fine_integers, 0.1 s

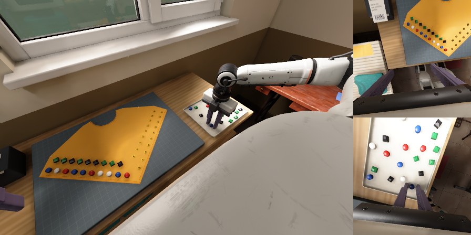R 343 -419 822, 0 -1 -100, -99 -13 0, 28. L 340 230 1041, 0 0 -100, 0 -100 0, 128. Base. Camera 132 -47 1323, 52 -39 -76, -60 -80 0
34336,-41901,82181,23560,-20707,38,2797,33966,22974,104077,-31415,-5,-4,12800,0,0,0

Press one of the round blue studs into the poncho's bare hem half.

34341,-41930,81926,23568,-20714,65,2797,33970,22977,104070,-31416,-6,-1,12800,-8,1,1
